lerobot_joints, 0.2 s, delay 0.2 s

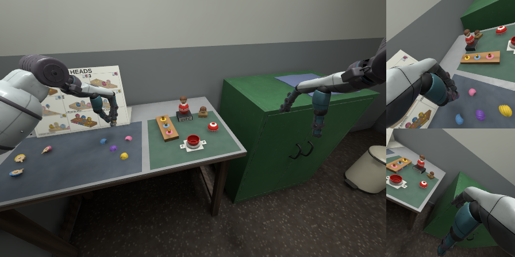R joints 51 111 -13 128 84 -50 42, 593 -441 199, 0 0 -100, 100 0 0, 119, tips 21 -14 152, 30 130 154, 6 130 155. L joints 97 44 -43 94 67 -78 2, 853 228 123, 1 0 -100, -82 57 0, 0, tips 21 -44 153, 34 -65 155, 9 -65 155. Torso joints 292. Base. Camera 259 -17 474, 78 -15 -61, -19 -98 0
{"right_j1.pos": 50.7, "right_j2.pos": 111.2, "right_j3.pos": -12.9, "right_j4.pos": 128.3, "right_j5.pos": 83.8, "right_j6.pos": -49.9, "right_j7.pos": 42.3, "right_grip.pos": 100, "right_thumb_x.pos": 21.3, "right_thumb_y.pos": -13.5, "right_thumb_z.pos": 151.9, "right_index_x.pos": 30.0, "right_index_y.pos": 129.6, "right_index_z.pos": 153.6, "right_middle_x.pos": 5.7, "right_middle_y.pos": 130.2, "right_middle_z.pos": 154.5, "left_j1.pos": 96.5, "left_j2.pos": 43.9, "left_j3.pos": -43.1, "left_j4.pos": 94.2, "left_j5.pos": 67.4, "left_j6.pos": -78.4, "left_j7.pos": 2.1, "left_grip.pos": 0, "left_thumb_x.pos": 21.2, "left_thumb_y.pos": -44.3, "left_thumb_z.pos": 153.4, "left_index_x.pos": 33.9, "left_index_y.pos": -64.9, "left_index_z.pos": 155.0, "left_middle_x.pos": 9.5, "left_middle_y.pos": -65.2, "left_middle_z.pos": 154.9, "t1.pos": 291.7, "forward.pos": 0.0, "left.pos": 0.0, "turn_left.pos": 0.0}

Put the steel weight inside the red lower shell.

{"right_j1.pos": 50.8, "right_j2.pos": 111.2, "right_j3.pos": -13.0, "right_j4.pos": 128.3, "right_j5.pos": 83.9, "right_j6.pos": -49.9, "right_j7.pos": 42.3, "right_grip.pos": 100, "right_thumb_x.pos": 21.2, "right_thumb_y.pos": -13.5, "right_thumb_z.pos": 151.9, "right_index_x.pos": 30.0, "right_index_y.pos": 129.5, "right_index_z.pos": 153.6, "right_middle_x.pos": 5.7, "right_middle_y.pos": 130.2, "right_middle_z.pos": 154.5, "left_j1.pos": 97.2, "left_j2.pos": 37.7, "left_j3.pos": -45.4, "left_j4.pos": 98.5, "left_j5.pos": 65.1, "left_j6.pos": -80.3, "left_j7.pos": 6.4, "left_grip.pos": 0, "left_thumb_x.pos": 21.5, "left_thumb_y.pos": -50.4, "left_thumb_z.pos": 151.7, "left_index_x.pos": 32.8, "left_index_y.pos": -60.8, "left_index_z.pos": 153.5, "left_middle_x.pos": 9.2, "left_middle_y.pos": -62.2, "left_middle_z.pos": 153.5, "t1.pos": 291.6, "forward.pos": 0.1, "left.pos": 0.2, "turn_left.pos": 0.0}
